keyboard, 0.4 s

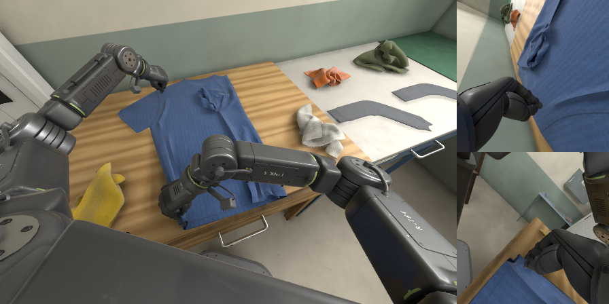R -123 442 127, -12 99 -5, -91 -13 -40, 0, tips 13 33 105, 18 43 106, 3 41 106, -11 38 103, -23 39 91. L -268 422 601, -30 89 34, -86 -9 -51, 0, tips 12 -42 101, 21 -42 105, 3 -40 105, -11 -42 102, -23 -44 92. Base. Head 14 54. Camera 637, 0 82 58, 100 0 0

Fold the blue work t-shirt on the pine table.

R> d1 w1 L> d1 thumb -1 0 -1
